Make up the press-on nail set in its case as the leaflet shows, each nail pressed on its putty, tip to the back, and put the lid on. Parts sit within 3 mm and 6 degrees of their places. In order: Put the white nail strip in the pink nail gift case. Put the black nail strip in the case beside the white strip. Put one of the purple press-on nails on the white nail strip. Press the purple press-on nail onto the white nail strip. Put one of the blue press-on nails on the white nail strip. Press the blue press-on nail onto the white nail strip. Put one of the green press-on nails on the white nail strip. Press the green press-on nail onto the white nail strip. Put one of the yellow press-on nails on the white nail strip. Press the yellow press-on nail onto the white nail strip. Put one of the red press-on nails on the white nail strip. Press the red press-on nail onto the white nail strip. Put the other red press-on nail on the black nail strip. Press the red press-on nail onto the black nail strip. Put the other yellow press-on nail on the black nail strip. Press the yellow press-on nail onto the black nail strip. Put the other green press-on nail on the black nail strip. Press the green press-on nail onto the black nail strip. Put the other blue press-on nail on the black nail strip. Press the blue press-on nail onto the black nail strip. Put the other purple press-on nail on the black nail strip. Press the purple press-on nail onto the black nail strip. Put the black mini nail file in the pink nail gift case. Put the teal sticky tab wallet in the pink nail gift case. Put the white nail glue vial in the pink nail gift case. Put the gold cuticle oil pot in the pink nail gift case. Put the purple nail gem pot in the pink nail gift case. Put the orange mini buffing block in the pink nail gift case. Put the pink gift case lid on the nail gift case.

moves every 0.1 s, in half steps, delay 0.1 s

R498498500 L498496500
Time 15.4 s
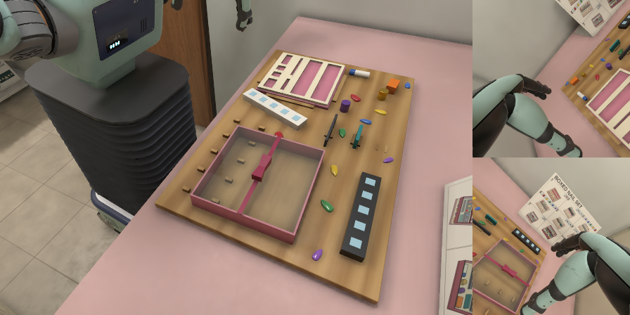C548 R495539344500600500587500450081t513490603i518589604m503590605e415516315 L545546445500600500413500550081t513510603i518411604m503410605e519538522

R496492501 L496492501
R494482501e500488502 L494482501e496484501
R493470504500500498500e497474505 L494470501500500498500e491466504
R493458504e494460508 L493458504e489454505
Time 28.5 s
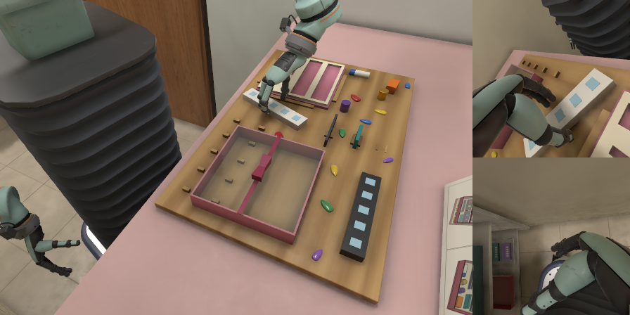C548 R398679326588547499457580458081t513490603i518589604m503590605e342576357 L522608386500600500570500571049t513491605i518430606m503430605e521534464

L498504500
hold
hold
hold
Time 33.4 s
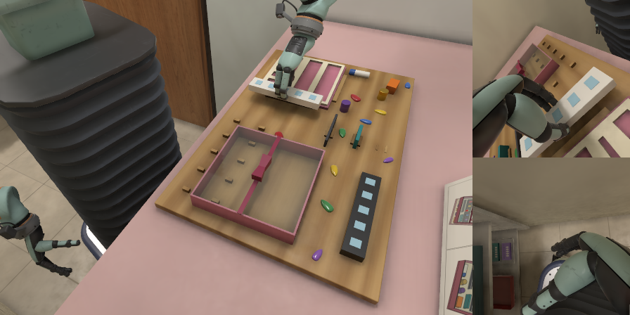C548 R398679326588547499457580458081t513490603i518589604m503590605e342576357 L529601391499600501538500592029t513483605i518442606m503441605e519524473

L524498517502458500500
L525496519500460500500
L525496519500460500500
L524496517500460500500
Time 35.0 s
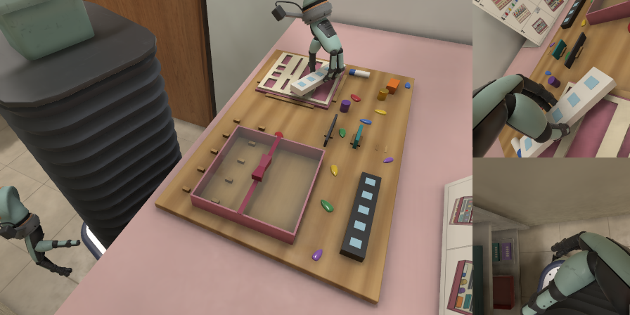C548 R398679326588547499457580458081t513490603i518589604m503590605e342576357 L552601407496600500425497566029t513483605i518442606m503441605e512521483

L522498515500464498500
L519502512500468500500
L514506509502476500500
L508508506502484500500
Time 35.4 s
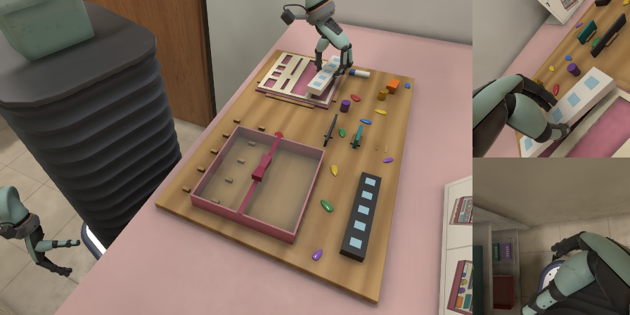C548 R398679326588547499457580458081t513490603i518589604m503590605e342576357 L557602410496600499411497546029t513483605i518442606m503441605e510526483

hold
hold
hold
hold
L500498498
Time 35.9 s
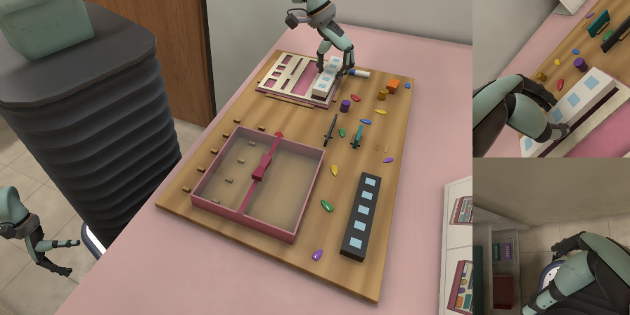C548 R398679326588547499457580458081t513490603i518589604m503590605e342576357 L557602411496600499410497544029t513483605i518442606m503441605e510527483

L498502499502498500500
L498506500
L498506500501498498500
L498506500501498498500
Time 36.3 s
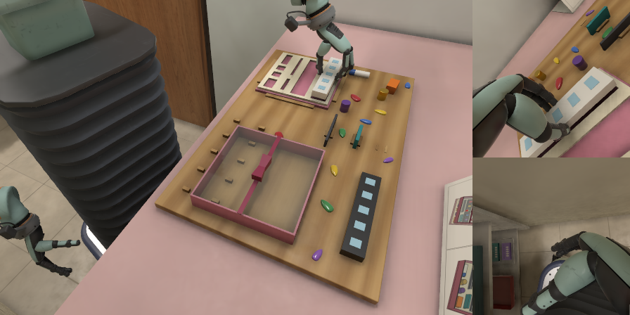C548 R398679326588547499457580458081t513490603i518589604m503590605e342576357 L557604411497600500409497542029t513483605i518442606m503441605e510529483

L498508499
L498508499
L500506498
hold
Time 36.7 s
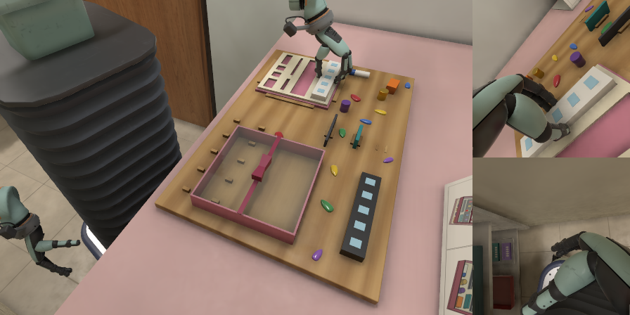C548 R398679326588547499457580458081t513490603i518589604m503590605e342576357 L557606411498600500409498542029t513483605i518442605m503441605e509531482

hold
Lt502483496i500512497m500505499
Lt501493499i500505499m500502500
Lt500501500i500499500m500499500
Lt500501500
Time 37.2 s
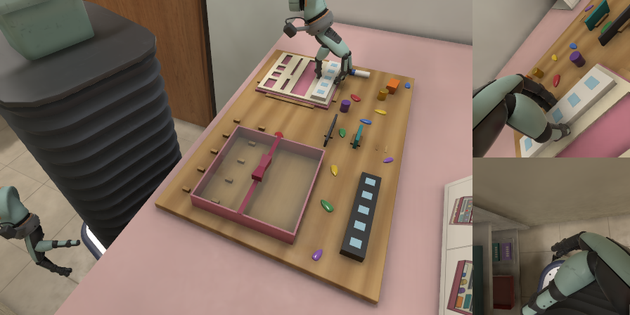C548 R398679326588547499457580458081t513490603i518589604m503590605e342576357 L557606411498600500409498542031t513484605i518441606m503441605e509531482

Lt500501500i500498500m500498500
Lt500501500i500497500m500497500
Lt500504500i500494500m500495500
Li500492500m500494500
Lt500502500i500492500m500494500
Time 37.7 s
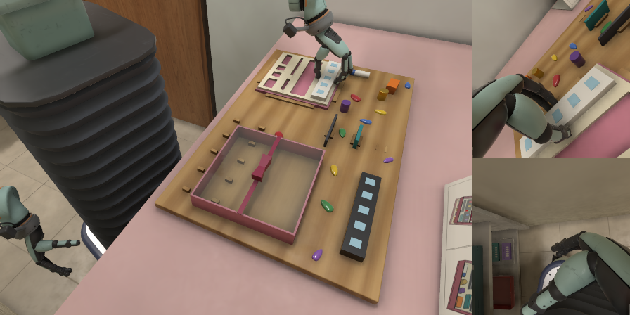C548 R398679326588547499457580458081t513490603i518589604m503590605e342576357 L557606411498600501409498542038t513487605i518437605m503437605e509531482

Li500497500
Lt500499500i500501500m500499500
Lm500501500
hold
L498494500
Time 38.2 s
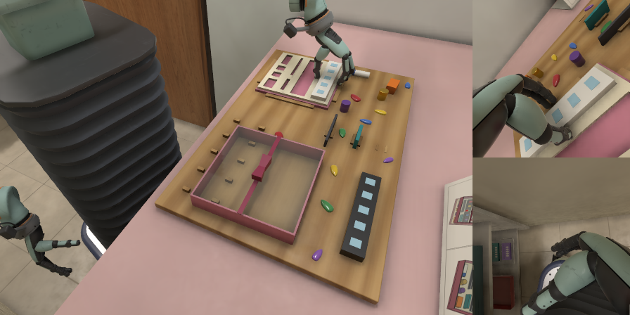C548 R398679326588547499457580458081t513490603i518589604m503590605e342576357 L557607411498600501409498542042t513488605i518434605m503433605e509531482

L498490500
L500484498
L500478498
L498472499
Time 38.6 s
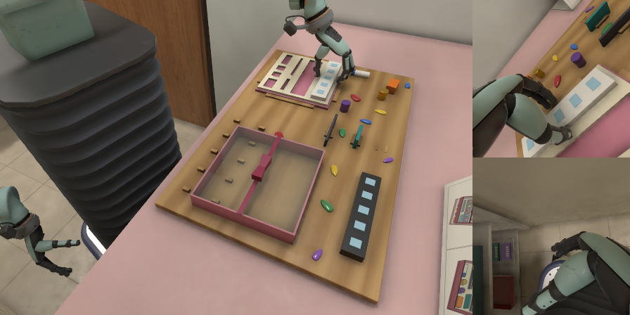C548 R398679326588547499457580458081t513490603i518589604m503590605e342576357 L557604411498600501409498542042t513488605i518434605m503433605e510529483

L498472499
L500474500
L500480498
L500488498
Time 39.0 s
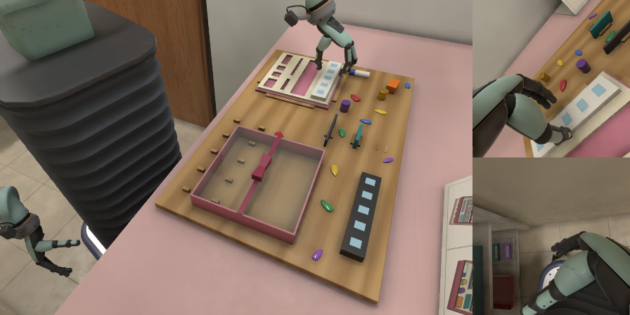C548 R398679326588547499457580458081t513490603i518589604m503590605e342576357 L557599411498600501409498542041t513488605i518434605m503433605e510525484

hold
hold
L498496476t500502500i500498500m500499500
L496496448t500504500i500496500m500496500
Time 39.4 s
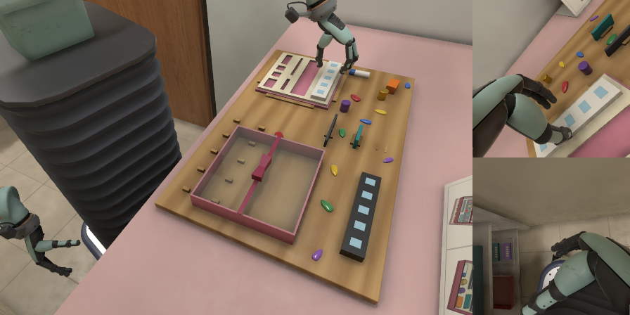C548 R398679326588547499457580458081t513490603i518589604m503590605e342575357 L557599411498600501409498542042t513488605i518434605m503433605e511526483

L498498420
L498498402
L497496390
L496496386
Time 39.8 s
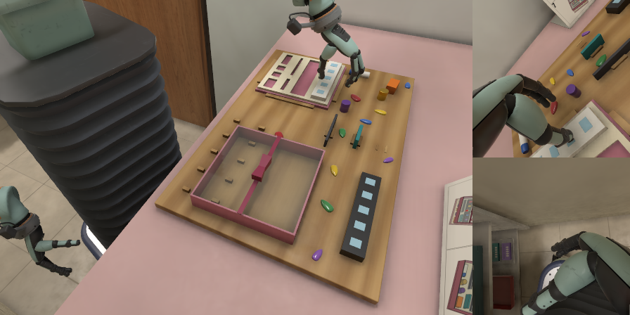C548 R398679326588547499457580458081t513490603i518589604m503590605e342576357 L557599392497600501409497542049t513491605i518430605m503430605e516539469

L494498384500500498500e525548402
L494498384
L496496386
L494496386500500498500
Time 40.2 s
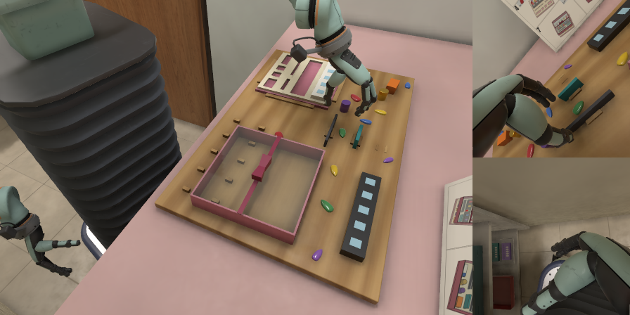C548 R398679326588547499457580458081t513490603i518589604m503590605e342575357 L556599364498600501409497542049t513491605i518430605m503430605e520549446

L494496386
L496496386
L496498386
L495498388497500497500
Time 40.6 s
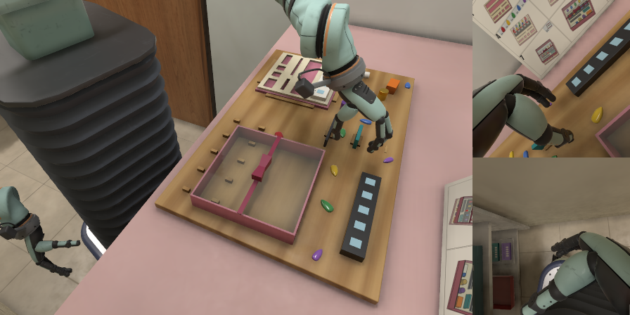C548 R398679326588547499457580458081t513490603i518589604m503590605e342575357 L555599342498600501409497542049t513491605i518430605m503430605e520552421

L495498400
L497500415
L497506441
L498508466
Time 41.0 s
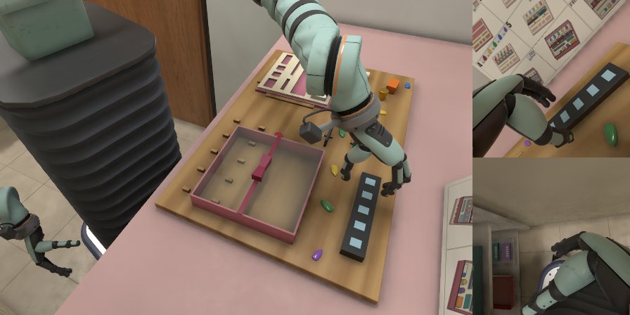C548 R398679326588547499457580459081t513490603i518589604m503590605e342575357 L554600319499600501409499542049t513491605i518430605m503430605e516549402

L501506485
hold
hold
hold
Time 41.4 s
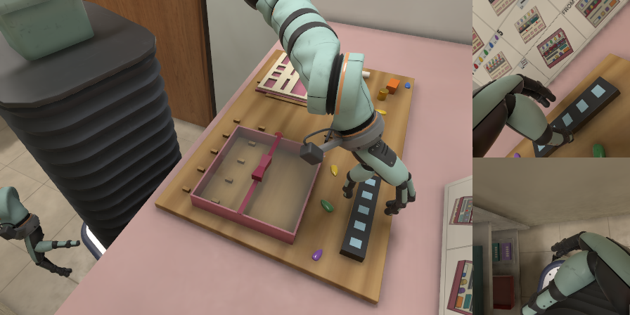C548 R398679326588547499457580458081t513490603i518589604m503590605e342575357 L554601317499600500409499542049t513491605i518430605m503430605e515549399

hold
hold
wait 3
L499506502
L499516502500500498500
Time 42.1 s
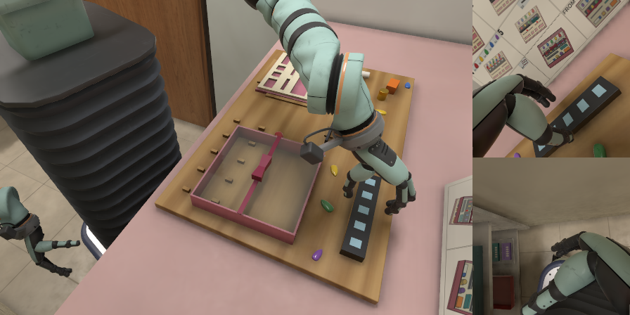C548 R398679326588547499457580458081t513490603i518589604m503590605e342575357 L554601317499600500409499542049t513491605i518430605m503430605e514549399

L497520503
L497516503
L499514502
L499510502
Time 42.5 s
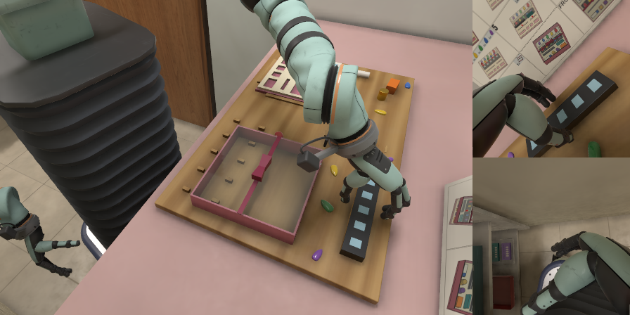C548 R398679326588547499457580458081t513490603i518589604m503590605e342575357 L554606318500600500409500542049t513491605i518430605m503430605e513550399

L498506500
L498504500
hold
L500498502
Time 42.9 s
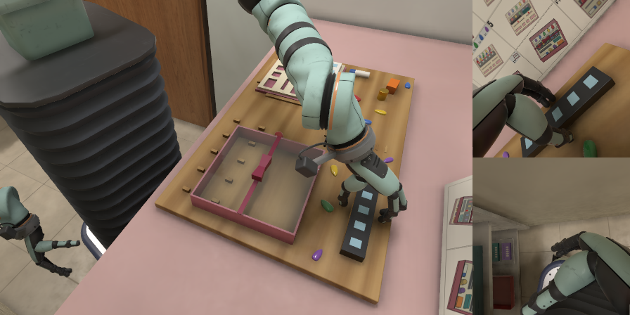C548 R398679326588547499457580458081t513490603i518589604m503590605e342575357 L554608318500600500409500542049t513491605i518430605m503430605e513551398

hold
hold
Lt500497500i500503500m500503500
Lt500495500i500505500m500505500
Lt500495500m500505500
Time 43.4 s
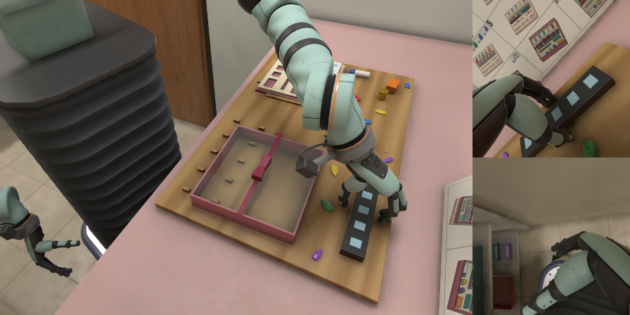C548 R398679326588547499457580458081t513490603i518589604m503590605e342575357 L554608318500600500409500542043t513488605i518433605m503433605e513551398

Lt500496500i500505500m500505500
Lt500496500i500505500m500505500
Lt500496500i500505500m500505500
Lt500496500i500505500m500505500
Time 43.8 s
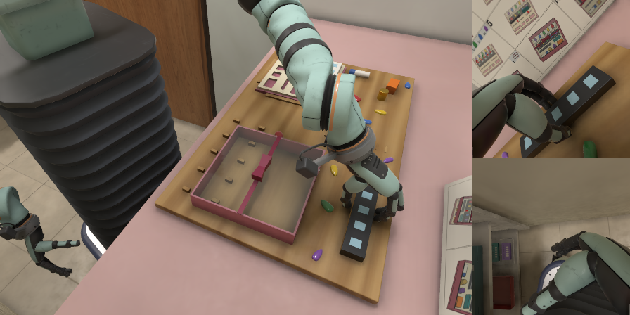C548 R398679326588547499457580458081t513490603i518589604m503590605e342575357 L554608318500600500409500542034t513484605i518438605m503438605e513551398

Lt500495500i500505500m500505500
Lt500498500i500501500m500501500
Lt501491498i500505499m500502499
Lt501484496i500509497m500504498
Lt501480495i499512497m500506498
hold
Lt501480495i499513497m501507498
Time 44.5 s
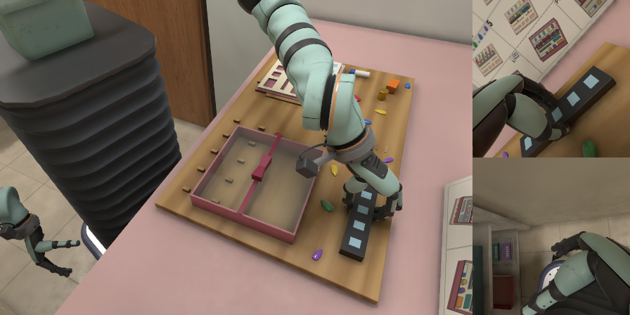C548 R398679326588547499457580458081t513490603i518589604m503590605e342575357 L554608318500600500409500542029t513482604i517441605m503440605e513551398

hold
hold
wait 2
L499494502
L499490502
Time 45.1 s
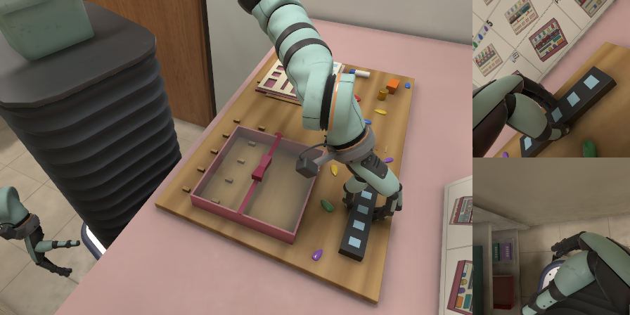C548 R398679326588547499457580458081t513490603i518589604m503590605e342575357 L554608318500600500409500542029t512482605i517441605m504440605e513551399

L498484500e508492500
L498480500
L499476502
L500474502
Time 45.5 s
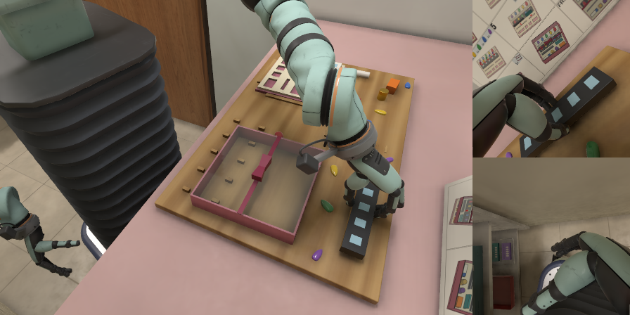C548 R398679326588547499457580458081t513490603i518589604m503590605e342575357 L554605318500600500409500542029t512482605i517441605m504440605e514549399

L500474502
L499478502
L498486500
L498494500
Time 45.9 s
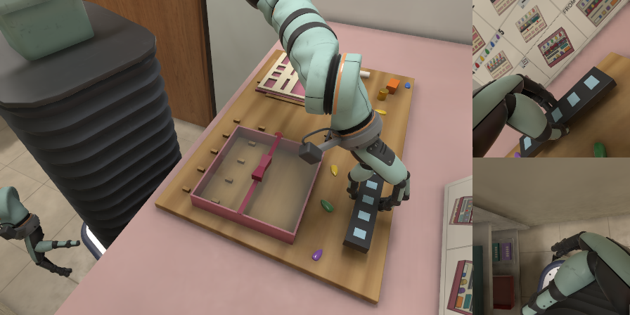C548 R398679326588547499457580458081t513490603i518589604m503590605e342575357 L554601318500600500409500542029t512482605i517441605m504440605e515548400

hold
hold
L497484515
L495472532
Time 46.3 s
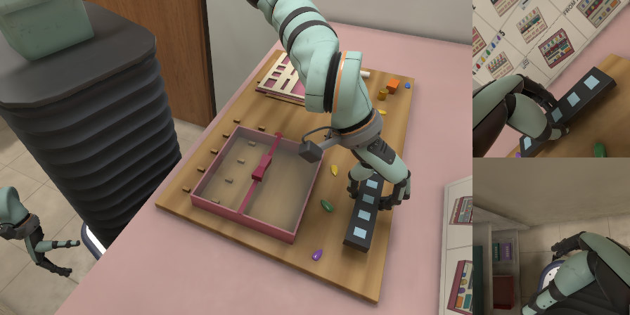C548 R398679326588547499457580458081t513490603i518589604m503590605e342575357 L554600319500600500409500542029t512482605i517441605m504440605e516549401

L495474557500498500500
L492484580
L491492594
L490496601e513508600
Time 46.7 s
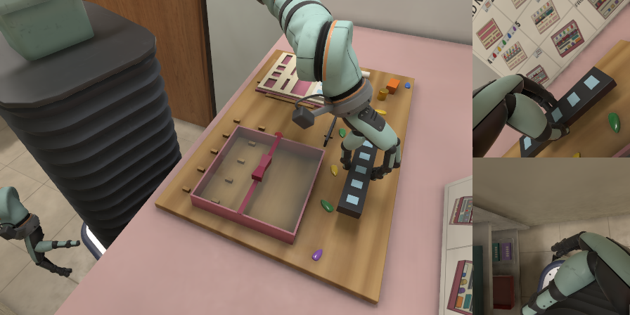C548 R398679326588547499457580458081t513490603i518589604m503590605e342575357 L552596337501600500409501541029t512482605i517441605m504440605e519552418

L491498603502500501500t503480494m500507498
L490498601
L489496601
L489498601502498501500
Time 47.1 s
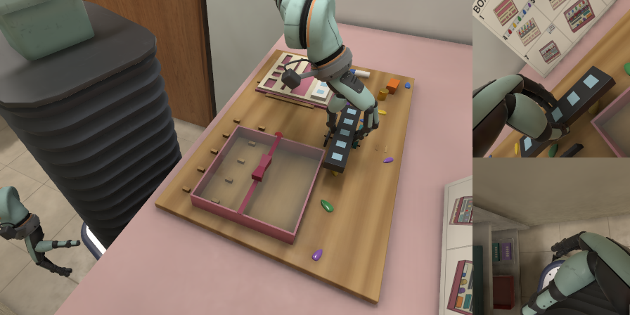C548 R398679326588547499457580458081t513490603i518589604m503590605e342575357 L551596356501600500409500541029t514482604i517441605m504440605e520552440

L489498601
L490496601
L490498601t501481495m500507498e485458596
L490498601e482448592
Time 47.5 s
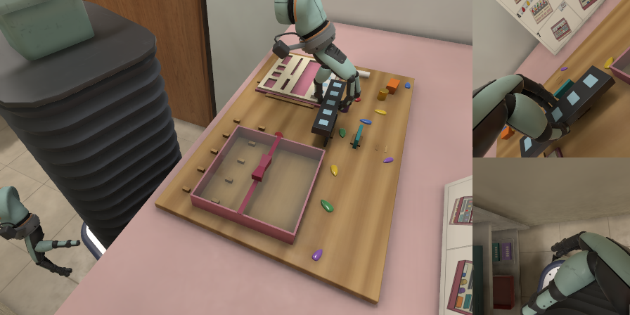C548 R398679326588547499457580458081t513490603i518589604m503590605e342575357 L548596381500600501409500541029t514482604i517441605m503440605e517546461

L489496601
L489498601
L490498599502498501500
L490500597
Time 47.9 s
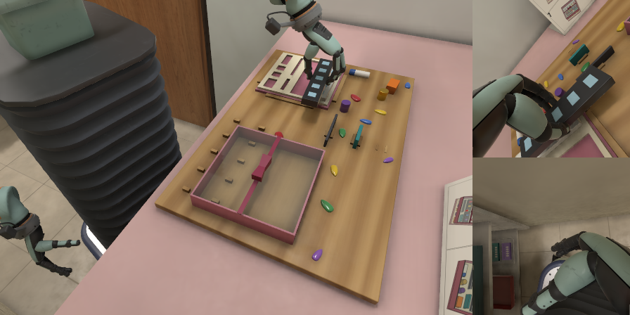C548 R398679326588547499457580458081t513490603i518589604m503590605e342575357 L547596401500600501408499540029t514482604i517441605m503441605e511532480

L491506586
L492514572
L496522544
L498526517
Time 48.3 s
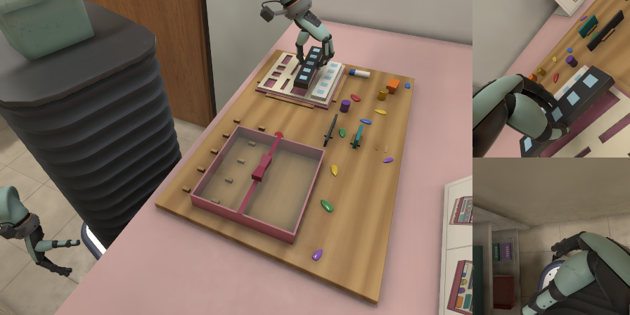C548 R398679326588547499457580458081t513490603i518589604m503590605e342575357 L545600416500600502408499540029t514482604i517441605m503441605e506522489

L499516502
hold
L500498500t500481495i500513496
hold
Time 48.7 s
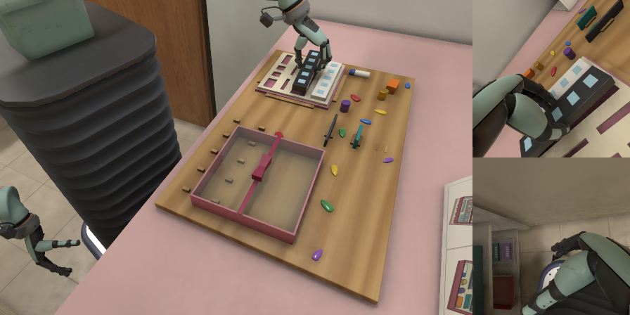C548 R398679326588547499457580458081t513490603i518589604m503590605e342575357 L545602417499600502408499540029t513482604i517441605m503441605e505524489

hold
L500500498500502500500
L501506498500504500500
L502508500500506500500
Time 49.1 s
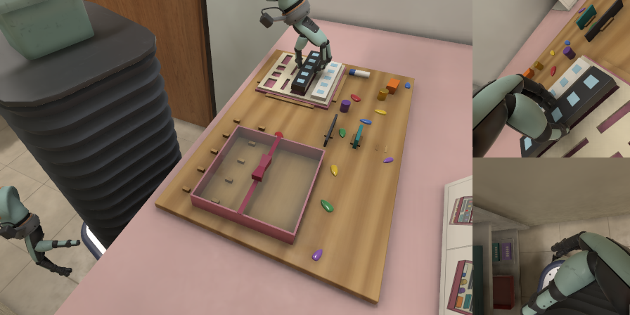C548 R398679326588547499457580458081t513490603i518589604m503590605e342575357 L545604417499600502409499542029t513482604i518441605m503440605e505525489

L502508500500506502500
L500508498
L500508498
L500506498
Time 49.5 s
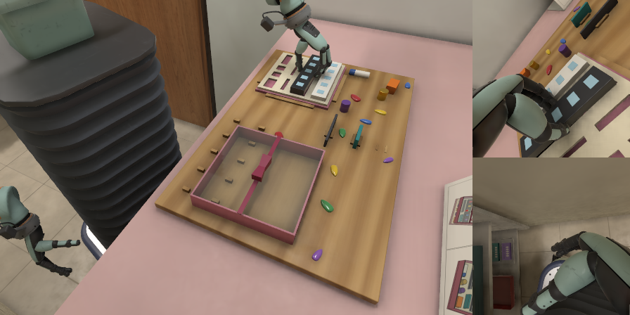C548 R398679326588547499457580458081t513490603i518589604m503590605e342575357 L546606417499600502410498544029t513482604i518441605m503440605e505526488

L498504499
L498502499
hold
hold
L500498498500500500500
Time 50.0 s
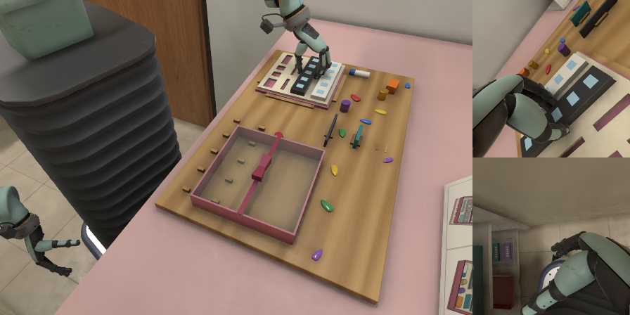C548 R398679326588547499457580458081t513490603i518589604m503590605e342575357 L546606417500600502410499543029t513482604i518441605m503441605e505527488

hold
hold
hold
L500496498500500500500
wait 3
L500498498t500486497i500509498m500505499
Lt500496500i500503500m500501500
Lt500501500i500499500m500499500
Lt500501500i500499500m500498500
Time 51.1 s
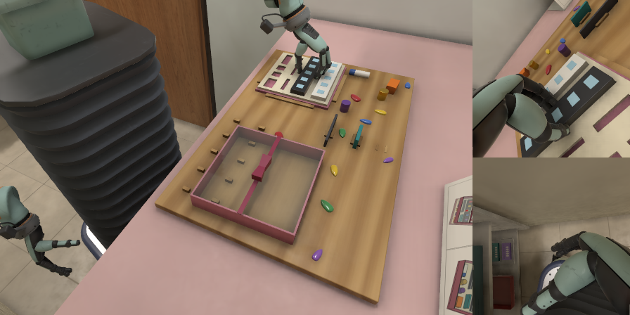C548 R398679326588547499457580458081t513490603i518589604m503590605e342575357 L546606417500600502410499543032t513484605i518440605m503440605e505527488

Lt500501500i500498500m500498500
Lt500502500i500497500m500497500
Lt500504500i500495500m500494500
Lm500493500
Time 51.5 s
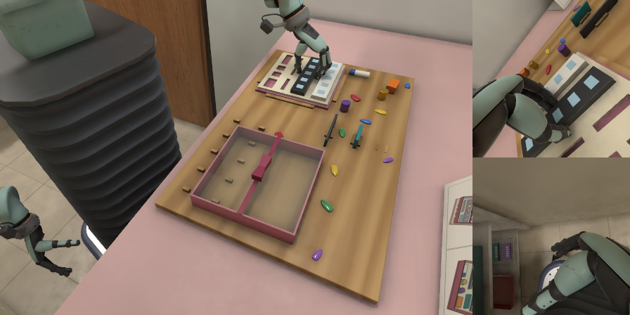C548 R398679326588547499457580458081t513490603i518589604m503590605e342575357 L546606417500600502410499543038t512487605i518436605m503438605e505527488

Lt500502500m500493501
Lm501493501
Lm501493501
Lt500499500
Lm500493501
L501496498m500493501
L501494498502500501500
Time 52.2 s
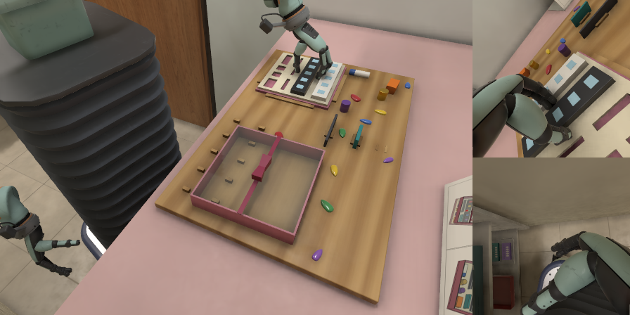C548 R398679326588547499457580458081t513490603i518589604m503590605e342575357 L545606417500600502410499543040t512488605i518434605m504435605e504527489

L501486498m500493501
L500478498
L500472498m500496500
L500472498m500499500
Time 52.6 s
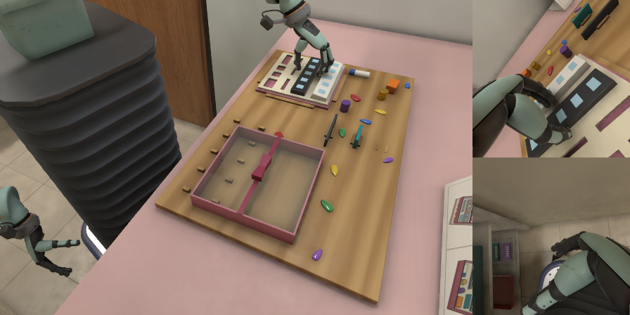C548 R398679326588547499457580458081t513490603i518589604m503590605e342575357 L546603417499600503410498543043t512487605i518434605m504429606e506523489

L500476498m500503500
L500484500m500505500
L500490500
hold
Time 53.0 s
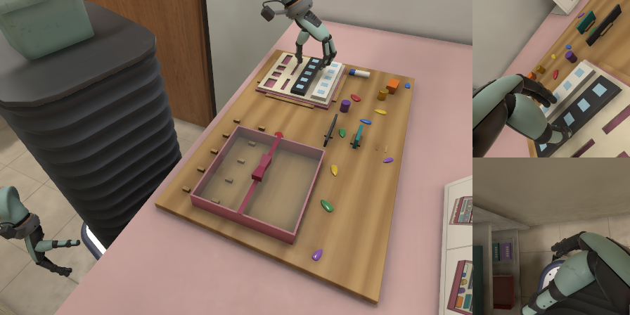C548 R398679326588547499457580458081t513490603i518589604m503590605e342575357 L546599417499600503410498543042t512487605i518434605m504432606e506520489

hold
L498498499m500501500
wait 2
L497496497
hold
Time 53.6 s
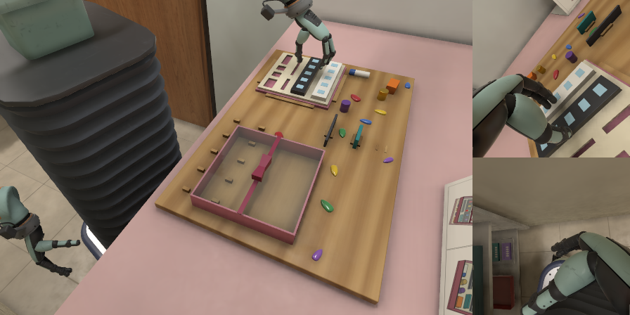C548 R398679326588547499457580458081t513490603i518589604m503590605e342575357 L545599417499600503410498543041t512487605i518434605m504434606e506520489

hold
L500498498
Lt500501500i500498500m500501499
Lt500506501i499492501m500511494
Lt500515500i497484500m500525480
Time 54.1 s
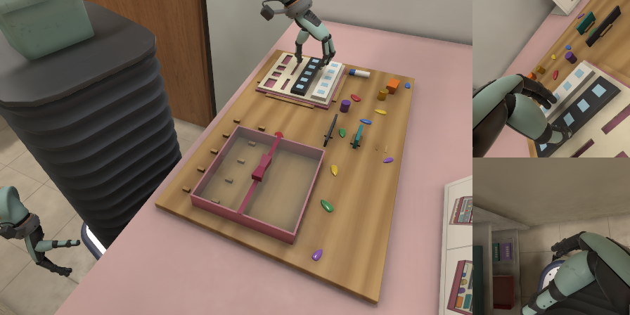C548 R398679326588547499457580458081t513490603i518589604m503590605e342575357 L545599417499600503410498543041t512488605i518433606m504435605e506520489

Lt501520499i496483499m501527465
Lt500517498i496485498m503517468
Lt500510498m501504480
Lm500501491
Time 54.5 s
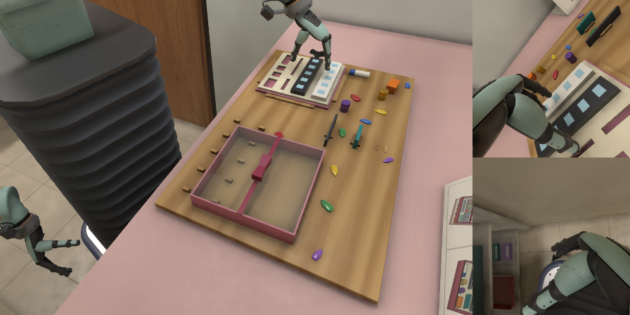C548 R398679326588547499457580458081t513490603i518589604m503590605e342575357 L545599417499600503410498543058t513508604i513412604m505463569e506520489

Lm500500495
Li500501500
L498494484500502500500t500496501i500505501
L495490462500504500500i500505500
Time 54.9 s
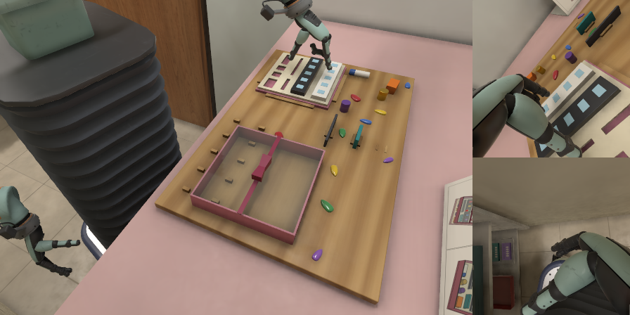C548 R398679326588547499457580458081t513490603i518589604m503590605e342575357 L545599416499600503410498543059t512510603i513415605m505463563e506521488

L495488433498504500500t500494501i500503500
L491492410498506500500t500494500i500500499
L492494395500508500500t500495500i500498498
L490496387500510498500t500495500i500497498
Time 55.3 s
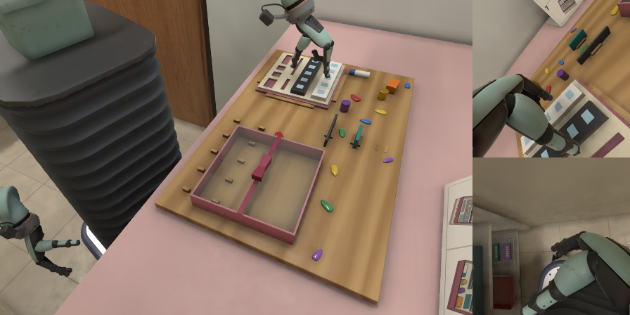C548 R398679326588547499457580458081t513490603i518589604m503590605e342575357 L544598401499600502412498547047t513503605i513423607m505463562e511534479

L490496385498510499500t500495500
L490496385498510500500t500495500i500502499
L490496385500510500500t500495500i500505500
L490496385498508499500t500496500i500506500
